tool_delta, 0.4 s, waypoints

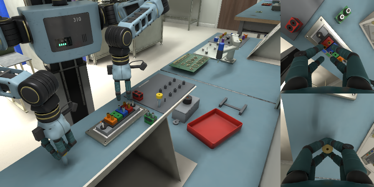R -245 449 397, 0 100 0, 89 0 -46, 0, tips 19 -3 130, 19 4 130, -19 4 130, -19 -2 129. L -74 398 623, 0 100 0, 12 0 -99, 16, tips 18 16 131, 19 -16 131, -19 -15 131, -19 16 131. Base. Camera 508, -1 53 85, 100 2 0

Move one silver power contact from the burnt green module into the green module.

R500501500500500500500t500504498i500491495m500494497r500506497 L602546504501501500500t500500500i500501500m500500500r500500500 B500500500
